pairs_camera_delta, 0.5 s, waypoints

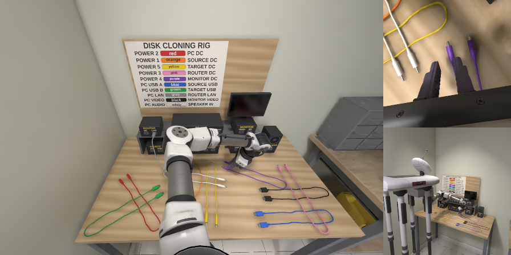R 208 199 757, -37 61 70, 44 -55 71, 23. Base. Camera 678, 0 -79 -61

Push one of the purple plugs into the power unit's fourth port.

position x=-11 y=+7 z=+20 rotation rx=+0.2 ry=-0.8 rz=-0.8 | base forward=+0 left=+0 turn_left=+0.0
